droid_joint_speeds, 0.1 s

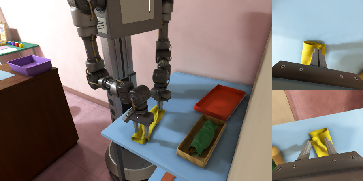R joints -4 0 -5 102 -5 -98 -98, 380 -227 48, -1 -1 -100, -95 -30 1, 46. L joints -1 -1 -45 94 -16 -94 -12, 287 0 29, 0 0 -100, 95 30 0, 2. Torso joints 919. Base. Camera 860 -604 623, -69 53 -49, 63 77 -7

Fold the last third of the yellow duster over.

[0.00, 0.00, 0.00, 0.00, 0.00, 0.00, 0.00, 0.58, 0.00, 0.00, -0.03, -0.01, 0.00, 0.01, 0.03, 0.99, 0.000, 0.000, 0.000, 0.00]
